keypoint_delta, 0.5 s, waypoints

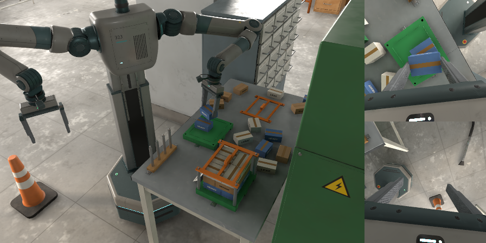R -581 787 970, 0 100 0, -90 0 -43, 128. L 99 946 1317, -13 99 -9, -54 0 84, 84. Base. Camera 1070, -3 61 79, 100 4 0

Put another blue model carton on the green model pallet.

R500500500500501499500501499 L437507441492501454528501525 B500500500
